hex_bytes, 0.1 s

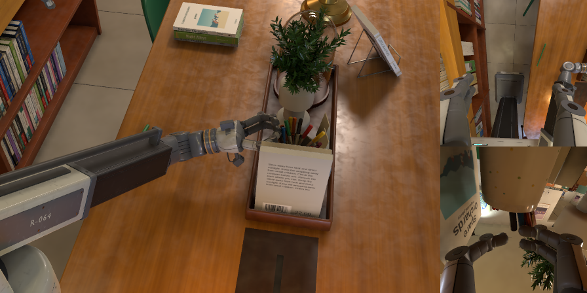R 144 935 877, 96 -27 -2, 9 23 97, 15, tips 0 -17 130, 12 15 130, -12 16 131. L -416 655 979, 0 100 0, 99 0 -16, 126, tips 0 75 145, 12 -74 147, -12 -74 147. Camera 1101, 0 75 66, 100 -1 0

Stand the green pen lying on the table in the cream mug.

7DB8137BD7D382A7F1E04800800800800800800800800800800800800800800800000800800800800800800800800800
